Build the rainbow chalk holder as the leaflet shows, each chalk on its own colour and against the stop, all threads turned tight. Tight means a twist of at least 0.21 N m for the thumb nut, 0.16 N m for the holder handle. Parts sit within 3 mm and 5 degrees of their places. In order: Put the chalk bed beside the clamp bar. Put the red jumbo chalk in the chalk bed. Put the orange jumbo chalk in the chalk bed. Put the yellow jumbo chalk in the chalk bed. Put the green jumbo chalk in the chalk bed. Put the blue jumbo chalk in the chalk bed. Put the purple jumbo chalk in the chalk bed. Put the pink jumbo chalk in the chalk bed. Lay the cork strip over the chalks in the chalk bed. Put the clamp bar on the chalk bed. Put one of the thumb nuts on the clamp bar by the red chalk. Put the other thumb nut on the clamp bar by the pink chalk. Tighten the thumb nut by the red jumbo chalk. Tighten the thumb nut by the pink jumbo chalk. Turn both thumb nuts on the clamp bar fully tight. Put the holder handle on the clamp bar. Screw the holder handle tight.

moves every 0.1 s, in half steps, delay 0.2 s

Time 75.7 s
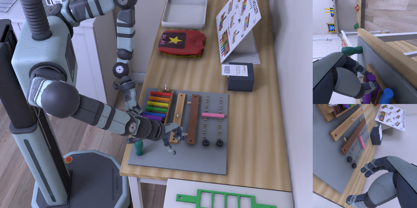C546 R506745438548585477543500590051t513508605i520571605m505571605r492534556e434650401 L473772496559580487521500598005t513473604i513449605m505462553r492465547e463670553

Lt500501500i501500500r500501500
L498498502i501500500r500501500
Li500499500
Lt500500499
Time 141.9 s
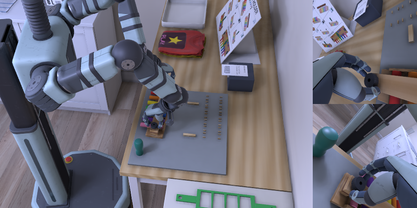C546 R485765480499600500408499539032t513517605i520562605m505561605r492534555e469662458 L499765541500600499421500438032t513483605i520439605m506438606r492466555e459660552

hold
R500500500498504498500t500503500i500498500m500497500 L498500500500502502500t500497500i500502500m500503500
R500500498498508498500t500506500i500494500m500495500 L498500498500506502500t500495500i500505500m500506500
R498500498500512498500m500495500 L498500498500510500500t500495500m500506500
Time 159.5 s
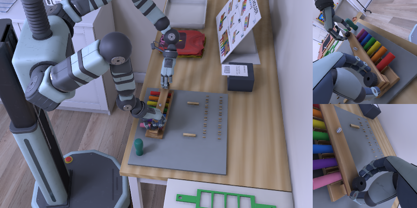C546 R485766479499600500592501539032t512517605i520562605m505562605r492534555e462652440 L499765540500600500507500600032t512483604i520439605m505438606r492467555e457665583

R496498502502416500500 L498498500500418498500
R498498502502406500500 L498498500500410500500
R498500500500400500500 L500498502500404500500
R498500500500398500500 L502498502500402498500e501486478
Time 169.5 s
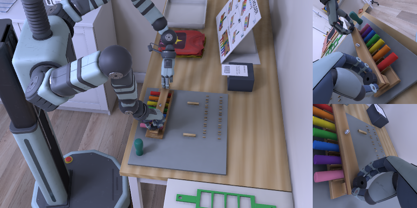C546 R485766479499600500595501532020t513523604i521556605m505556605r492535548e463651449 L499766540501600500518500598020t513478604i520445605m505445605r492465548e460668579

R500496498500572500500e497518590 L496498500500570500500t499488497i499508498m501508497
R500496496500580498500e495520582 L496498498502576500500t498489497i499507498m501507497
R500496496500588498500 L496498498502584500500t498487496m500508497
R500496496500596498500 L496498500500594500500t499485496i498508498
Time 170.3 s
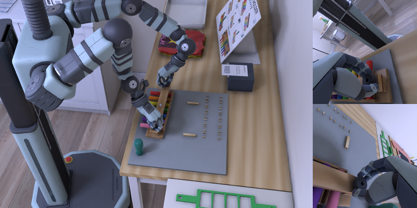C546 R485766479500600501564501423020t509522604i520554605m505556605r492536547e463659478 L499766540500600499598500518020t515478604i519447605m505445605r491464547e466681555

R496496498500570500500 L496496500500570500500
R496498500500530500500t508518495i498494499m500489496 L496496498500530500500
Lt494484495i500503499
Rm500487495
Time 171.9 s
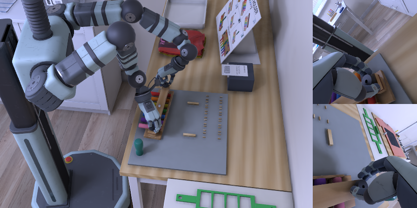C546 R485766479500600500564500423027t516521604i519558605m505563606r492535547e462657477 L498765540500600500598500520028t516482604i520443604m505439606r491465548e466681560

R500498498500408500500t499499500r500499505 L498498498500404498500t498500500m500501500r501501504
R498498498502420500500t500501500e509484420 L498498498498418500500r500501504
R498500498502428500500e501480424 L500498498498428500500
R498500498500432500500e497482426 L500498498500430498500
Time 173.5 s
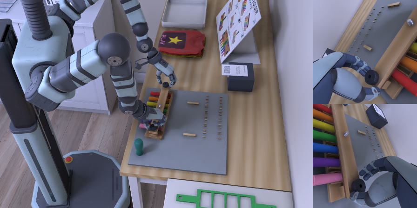C546 R485766479500600500590500543034t511516605i519562605m505563605r492534555e462650448 L499765540500600500402500522034t513484605i520438606m505437605r491466555e455654569

L500500500500406500500e517528415
L500500500502434498500
L498500502502476498500
Rt501502500 L498500502500500500500
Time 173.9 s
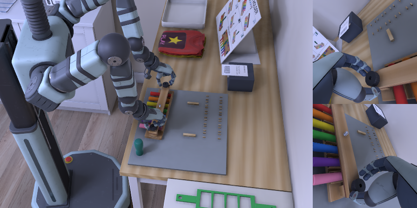C546 R485766478500600500590500543034t512516605i519562605m505563605r492534555e462650448 L499765539500600499409500458033t513484605i520438606m505437605r491466555e458658552

hold
L498498502
hold
hold
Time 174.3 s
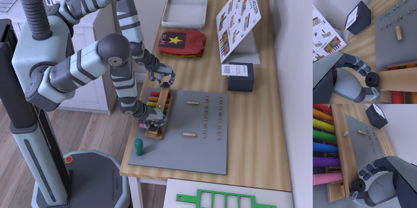C546 R485766479500600500590500543034t513516605i519562605m505563605r492534555e462650448 L499766540500600500410500455033t513484605i520438606m505437605r491466555e458658552

L498486500t500501500i500499500m500499500
L498468500
Rt501502499 L498470498
L496486494
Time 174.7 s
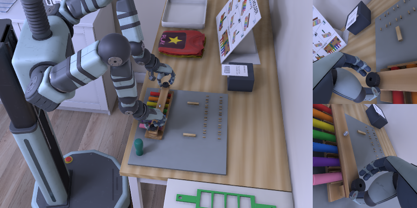C546 R485766478500600500590500543034t513516605i519562605m505563605r492534555e462650448 L499763540500600500410500456034t513484605i520437606m505437606r491466555e456655553

L498496494500502502500
hold
hold
Rt500502500
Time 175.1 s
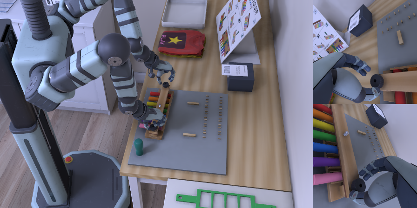C546 R485766478500600500590500543034t513516604i519562605m505563605r492534555e462650448 L499760538500600500410500456035t513484605i520437606m505436606r491466555e455654553

hold
Rt499502500
L498502500t500499500i500501500m500502500
L498512500
L496522502500500498500
L496524502t500499500
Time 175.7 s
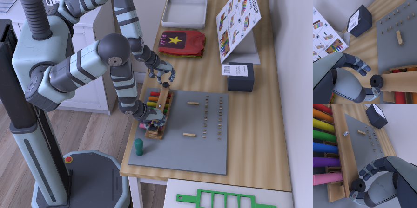C546 R485766479500600500590500543034t513516604i519562605m505563605r492534555e462650448 L499761538500600500410499456034t513484605i520437606m505437606r491466555e456654552

L498516500
Rt500502500 L498508500
hold
hold
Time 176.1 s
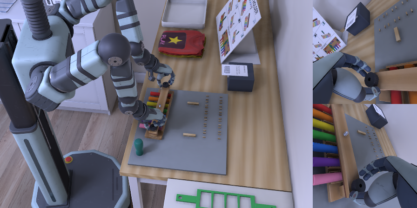C546 R485766479500600500590500543034t513516604i519562605m505563605r492534555e462650448 L499765538500600500410500456033t513483605i520438606m505438605r491466555e458658551

hold
L498498500500502500500t500501500m500499500
L498498500500496500500
L498498502500490500500
L498500500500496500500
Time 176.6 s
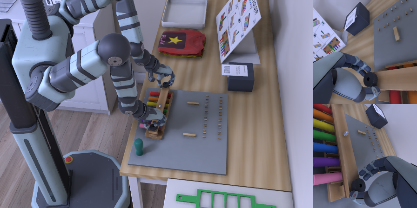C546 R485766479500600500590500543034t513516604i519562605m505563605r492534555e462650448 L499766538500600500410500457033t513484605i520438606m505438606r491466555e458658551

L498500500500504500500
L498498502500506500500
hold
hold
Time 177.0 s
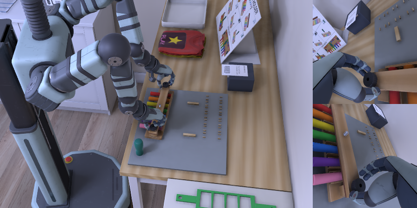C546 R485766479500600500590500543034t513516604i519562605m505563605r492534555e462650448 L499766538500600500411500455034t513484605i520438606m505437606r491466555e458658551

hold
R498500496500504500500t500503500
R496500494t500507499i500498500m500497499r500500499
R496500496498502500500t501513497i500494499m500494498r500500498
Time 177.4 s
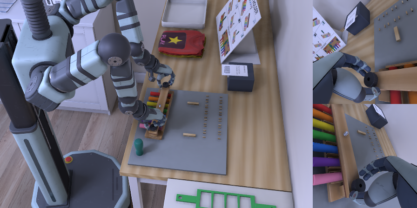C546 R485766478500600500591500542033t513517604i519562605m505563605r492534555e462650449 L499765539500600500410500456034t513484605i520438606m505437606r491466555e458657551

Rt501519495i499491499m500491498r500500497
Rt501517495i499493498m500493498
Rt501511498i500494499m500495500r500500498
Rm500495499r500500498
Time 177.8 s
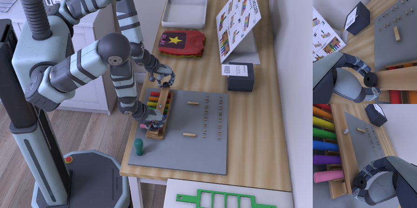C546 R485766477500600500591501542021t512524603i519558605m505558604r492534552e462650449 L499765538500600500410500456034t513484605i520438606m505437606r491466555e458657551

Rr500500498
Rt502513497i499493499m500494499r500500498
hold
Rt502513496r500501498
L500500502498500500500
Lt500498500i500503500m500502500
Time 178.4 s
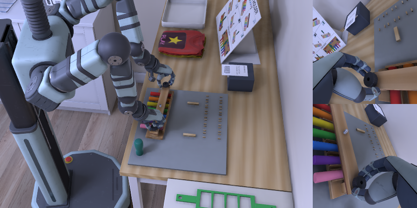C546 R485766477500600500591500542021t512523604i520558605m505557605r492534549e462649449 L499765538500600500410500456034t513484605i520438606m505437606r491466555e458657551

Lt500495500i500506500m500506500
Rm500494498r500501499 Lt500495500i500506500
Rt503516495i499492498m500493497 Lt500495500i500507500m500506500
Rt503513496i499493498 Lt499500500i500507500m500506500
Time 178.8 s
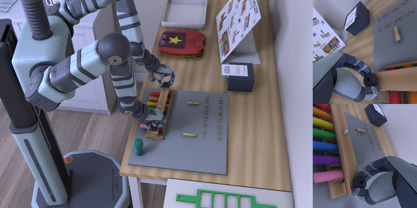C546 R485766477500600500591500542021t512523604i520558605m505557605r492535548e462649449 L499766539500600499410499456025t513481605i520443606m505442606r491466555e458658552

Rm500494498 Li500501500m500506500
Lt501487497i499507498m500505498r500500499
Lt503473491i498513495m499510495r500500498
Rt503516495i499492498m499493498 L496498500500502500500t504469488i498515494m499512493r500500497
Rt503518495i499491498 L498500502500510498500t503476492i498513496m500510495
Rt502514496i500493498m500494498 L498500502500520498500r500500498
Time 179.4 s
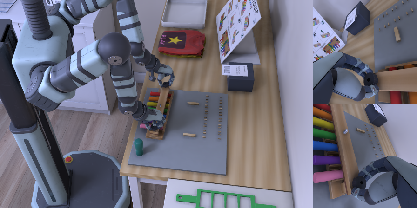C546 R485766477500600500591500542021t513523604i519557605m505557605r492536547e462649449 L499766539500600499410499456020t512478604i520446606m505446605r491466554e458657552

L498500502500522500500r500500498
L498500500500522500500t502475491i497514495r500500498e501500530
Rt503515495i499492498m500493497 L498500500500524500500t501472489i497516494m499512495r500500498
Rt503517494i498491498m499492497 L500500500498522500500t501469487i497517493m499513494r500499498
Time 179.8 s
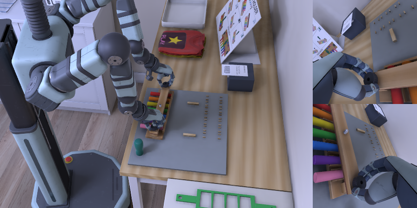C546 R485766477500600500591500542021t513524604i520557605m505557605r492536547e462650449 L499766539500600499405500469020t515478604i521446606m505446605r491466551e457657556

Rt503520494i498490498m499491497 L498500500500514500500t500468486i497518493r500499498
L498500500
Lr500499499
Rt504520493i499490497
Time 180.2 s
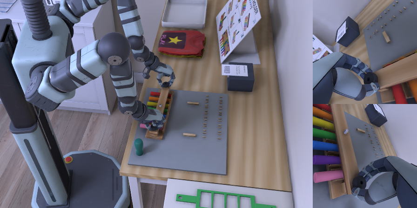C546 R485766478500600500591501542021t512524604i519557605m505556604r492536547e462650449 L499766539500600499402500481019t516477604i519445606m504447605r491465548e457656560

Rt503513496i500493498m500495498
Lt498469486r500499499
Ri499493498
L496500500
Lt497469486
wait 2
L498500500500510500500t496469486i499519492
L498500500500520500500
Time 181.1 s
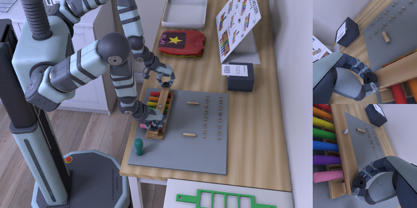C546 R485766478500600500591501542021t513523604i519557605m504557604r492536547e462650449 L499766539500600499402500481019t516477604i518445606m504447605r491464547e457656560

Rt503515495m500494498 L498500500498522500500
Rt503514496 L498500500498522500500
L498500500500524500500t495470486i497518493
Rt503516495i499492498 L498500500500522498500
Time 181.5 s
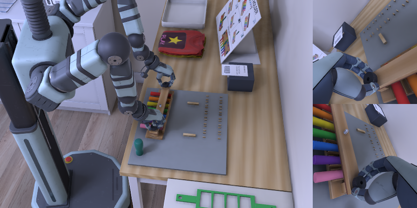C546 R485766478500600500591501542021t513523604i519557605m505557604r492536547e462650449 L499766539500600499400500493018t516477604i521445605m504447605r491464547e457656565

Rt503518494m500493497 L498500500500514498500
Rt503520493i499490497m500492497
Rt503517495i499492498m500493498 Lt494470486m501513494
Rt503513496i499493498m500495498
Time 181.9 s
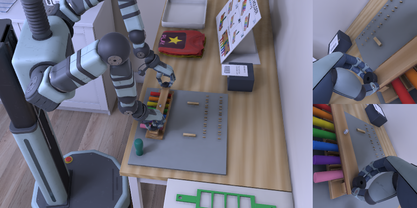C546 R485766478500600500591501542021t513523604i519557605m505557604r492536547e462650449 L499766539501600499400501505018t516477604i520445605m504447605r491464547e456656568

hold
L498500500500510500500
L498500500500518500500t493469486
Rt503515496 L498500500500520500500
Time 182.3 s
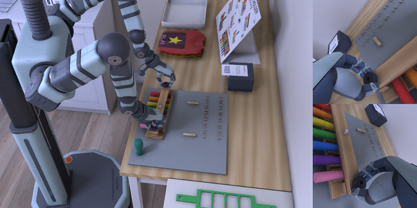C546 R485766478500600500591501542021t513523604i519557605m505557604r492536547e462650449 L499766539501600499400501506019t515477604i520445605m505446605r491464547e456656569

Rt503517495i499492498m500493498 L498500500500518500500
Rt503519494i499491498m500492498 L498500500500512500500
Rt503520493i499490497m500492497 Lt492469486
hold
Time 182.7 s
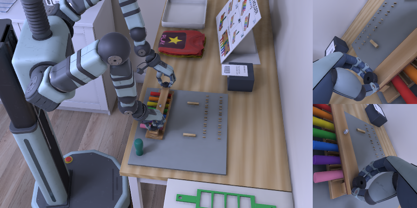C546 R485766478500600500591501542021t513523604i519557605m505557604r492536547e462650449 L499766539501600499402501518019t515477604i520445605m505446605r491464547e456656572

Rt503517495i499492498m500493498
Rt503514496i500494498m500495498 L498500500500504500500
L498500500500512500500
L498498500500518500500
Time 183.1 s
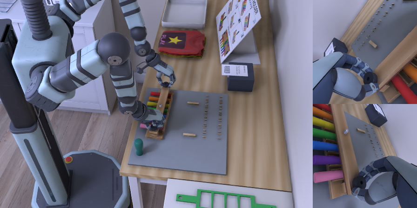C546 R485766478500600500591501542021t513523604i519557605m505556604r492536547e462650449 L499766539501600499402501518019t514477604i520445605m505446605r491464547e456656572

Rt502514496i499493499 L498498500500514500500
Rt502515496m500494498
Rt503517495i499492498m500493498 Lt492469486
Rt503515495i499493498m500494498
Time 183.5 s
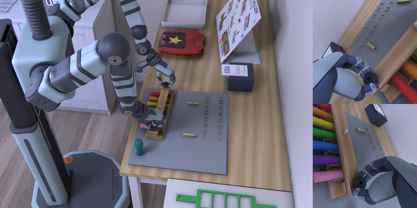C546 R485766478500600500591501542021t513523604i520557605m505557604r492536547e462650449 L499766539500600499404501526019t514477604i520445605m505446605r491464547e455656574

Rt502514496m500495498
hold
hold
L498498498
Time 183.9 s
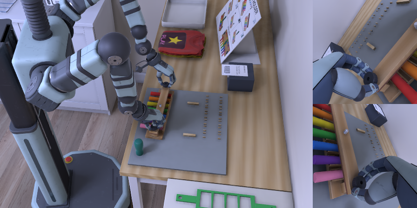C546 R485766478500600500591501542021t513523604i520557605m505557604r492536547e462650449 L499766539500600499403501526019t513477604i520445605m505446605r491464547e455656574

hold
hold
L498498498500512500500
L498498498500520500500
hold
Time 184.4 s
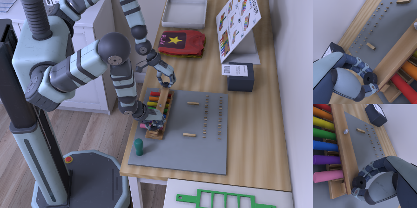C546 R485766478500600500591501542021t513523604i520557605m505557604r492536547e462650449 L499766539500600499404501527019t513477604i520445605m505446605r491464547e455656575

Rt503516495i499492498m500494498
Rt504519494m500493498 L496498496498504500500t505473489i496520493m500512496
Rt504521493i499491498m500492497 Lt514486495m499508497
Li500506499m498510496
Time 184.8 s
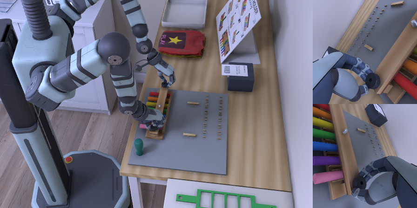C546 R485766478499600500591501542021t512523604i520557605m505557604r492536547e462650449 L499766539500600499406501534000t501457596i518459601m506454602r491464547e455656576

Rm500491497 Lt512489495i500504499m498512494
Rt505520493i498490497 Lt511487494i500505498m500514493
Li499505498m502515492
Lt510487493m504515492
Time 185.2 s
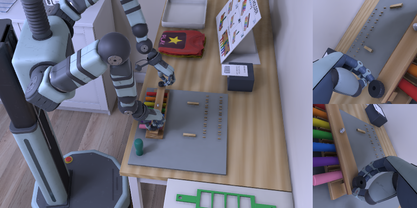C546 R485766478500600500591501542021t512524604i520557605m505557604r492536547e462650449 L499766538500600499406501535000t506456597i517464600m501452605r491464547e455656577

L498498500t504493497i498503500m503509496r500500499
Rt503512497i499494499m500495499 Lt502499500i498501500m501501500
Rt501502500i500499500m500499500 Lt500512506i501494502m500492504r500501502
Rt500499500i500501500m500501500 Lt499530510i503478503m500480505r500503506
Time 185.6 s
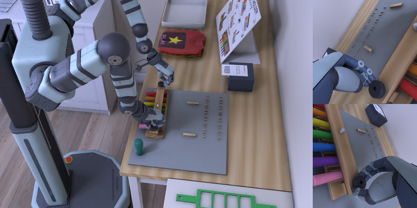C546 R485766478500600500591501542021t512524604i520557605m506557605r492536547e462650449 L499766539500600499406501535000t513449595i519463602m504464599r491464546e455656577

Lt498533511i503471503m501472506r501503506
Rt500500499i500501500m500501500 Lt498538511i503474502m500474506r500502506
Rt500499500i500501500 Lt499528505i500486500m501485502r500500504
Rt500496500i500504500m500504500 Lt500518500
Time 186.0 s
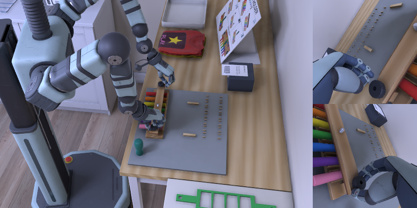C546 R485766478500600500591501542024t512521604i520559605m506558605r492536547e462650449 L499765539501600499406501535013t512468604i521441605m504443605r492467552e455656577

Rt500492500i500508499m500507500r500499503 Lt500512498i499499500r500499501
Rt501493500i500507500r500498505 Lt501508498
Ri500503500r500498505 Lt501505498
Rr500499505 Lt502502498i499501501
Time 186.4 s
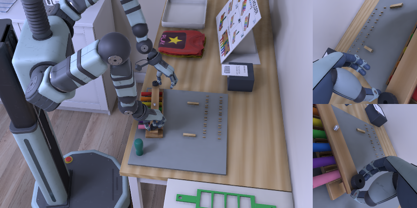C546 R485766478500600500591501542035t512516604i520565605m506564605r492535549e462650449 L499766539500600499406501535044t512490605i521434605m505434605r492467555e455656577

Ri500499500 Lt501500499
Ri500499500 Lt501499500
Rr500500501 Lt501499500
Lt501498501
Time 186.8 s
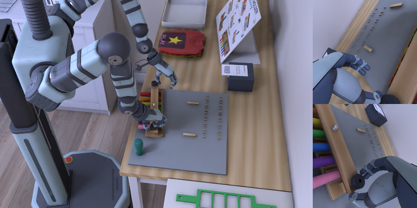C546 R485766478500600500591501542040t513514604i520566605m506566605r492533555e462650449 L499766539500600499406501535044t513491603i520435606m505434605r492466555e455656577

Lt500497501
hold
Lt499498501
hold
hold
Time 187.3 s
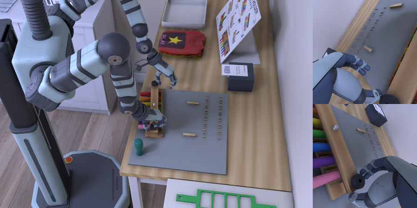C546 R485766478500600500591501542039t513513604i520566605m506566605r492533555e462650449 L499766539500600499406501535041t513488604i520435606m505434605r492466555e455656577

L492480500t500497500i500502500m500502500
L482462503t500494499i500504499m500503499
L458462508t500499500i500501500m500501500
L436476512502502500500t499500500m500501500
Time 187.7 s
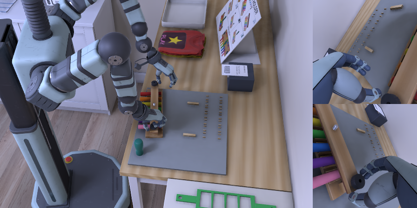C546 R485766478499600500591501542039t513513604i520566605m506566605r492533555e462650449 L498762539500600499406501535036t513485604i520437605m505436605r492466555e452653577

L444494512t500501500
L464508507
L482508505500500502500
hold
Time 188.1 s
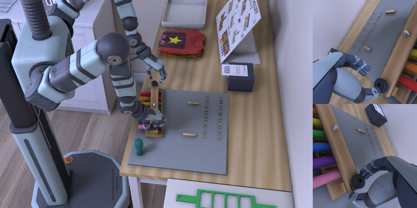C546 R485766478500600500591500542039t513513604i520566605m506566605r492533555e462650449 L487760541501600500407501536036t513485604i520436606m505437605r492466555e449649580

hold
R496498500
L498502498t500498500i500502500m500501500
L498512498t500496500i500503500m500502500
